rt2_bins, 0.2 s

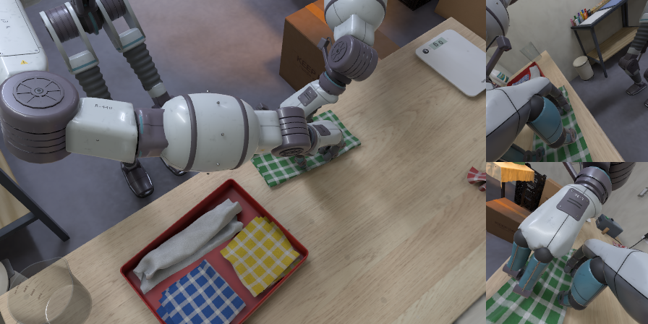R 726 229 875, 0 0 -100, 11 99 0, 44, tips 21 26 153, 30 90 154, 6 90 154. L 634 237 875, 0 0 -100, 9 100 0, 43, tips 21 -26 153, 30 -90 155, 6 -90 154. Base. Camera 1067 -233 1790, -41 29 -87, 58 81 0

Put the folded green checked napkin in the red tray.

0 128 128 126 128 128 128 160 128 128 128 128 128 128 128 128 128 128 128 126 128 128 128 162 128 128 128 128 128 128 128 128 128 128 128 128
